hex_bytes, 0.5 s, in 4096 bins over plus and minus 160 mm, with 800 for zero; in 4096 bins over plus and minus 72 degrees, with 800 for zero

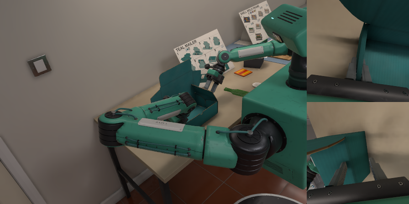R 192 680 1098, -52 74 -43, 57 68 47, 55. L -18 730 914, -32 87 38, 77 1 63, 8. Base. Camera 1543, -9 53 84, 99 17 0

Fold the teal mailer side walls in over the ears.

7F16D695166A8A27E9915800800800800800800F5B800800800
